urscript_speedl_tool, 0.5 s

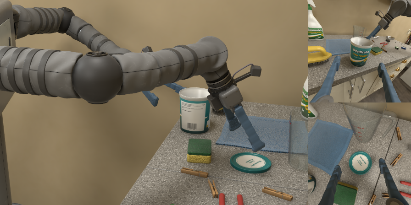R 245 487 1121, 45 88 12, 26 0 -97, 124. L 55 489 1444, 67 29 -69, -72 0 -70, 124. Camera 575, 0 33 94, 100 -1 0

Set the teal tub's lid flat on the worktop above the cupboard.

speedl(in_tool([0.004, 0.001, -0.050, 0.00, 0.00, 0.00]), a=5) # right
rq_move(0) # right
speedl(in_tool([0.000, 0.000, 0.000, 0.00, 0.00, 0.00]), a=5) # left
rq_move(0) # left
